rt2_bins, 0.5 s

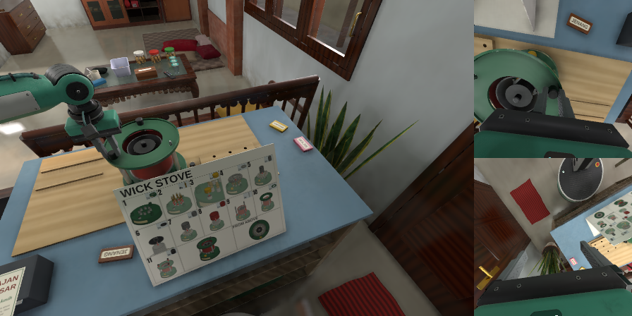R 389 -426 543, 0 0 -100, 0 100 0, 110. L 566 360 239, 1 1 -100, -35 94 1, 21. Base. Head 0 47. Camera 134 0 678, 68 0 -73, 0 -100 0

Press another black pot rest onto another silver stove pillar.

0 128 127 128 128 128 128 0 128 127 119 127 127 128 255 128 128 128 128 128
